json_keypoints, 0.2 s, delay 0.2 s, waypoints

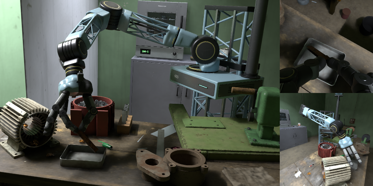R 791 253 117, 12 58 -81, 99 -17 3, 0, tips 0 -13 175, 30 98 175, 0 11 178, -30 98 175. Camera 1069 1129 505, -48 -83 -28, -87 49 5
{"arm": {"points": [776.2, 183.6, 214.0, 780.6, 254.9, 117.1, 800.4, 251.6, 117.7], "thumb": [0.0, -12.7, 174.7], "index": [30.3, 98.3, 175.3], "middle": [0.0, 10.7, 178.1], "ring": [-30.3, 98.3, 175.3]}}

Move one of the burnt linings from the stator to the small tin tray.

{"arm": {"points": [790.5, 188.8, 167.3, 790.0, 259.7, 70.0, 810.0, 258.0, 70.7], "thumb": [0.0, -8.2, 173.3], "index": [30.3, 98.2, 175.4], "middle": [0.0, -2.9, 171.9], "ring": [-30.3, 98.2, 175.4]}}
